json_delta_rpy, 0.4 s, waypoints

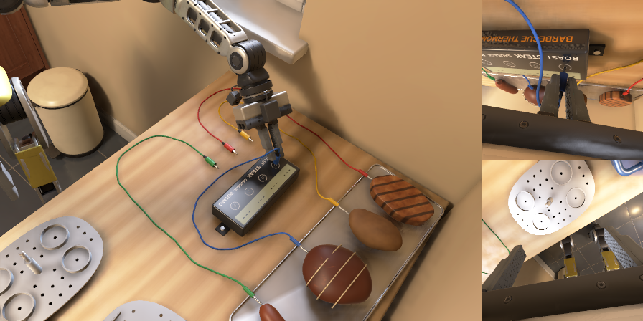R 459 76 210, 0 0 -100, 0 -100 0, 110. L 493 605 68, 68 0 -74, -1 100 0, 10. Base. Camera 885 253 718, -50 34 -80, 49 87 6

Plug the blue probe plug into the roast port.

{"right": {"position": {"x": 0.4, "y": 0.2, "z": -0.3}}, "left": {"position": {"x": -2.1, "y": -1.2, "z": -17.4}, "rotation": {"roll": 0.0, "pitch": 0.5, "yaw": 0.0}, "grip": 0.00}, "base": {"forward": -0.3, "left": 0.0, "turn_left": 0.0}}
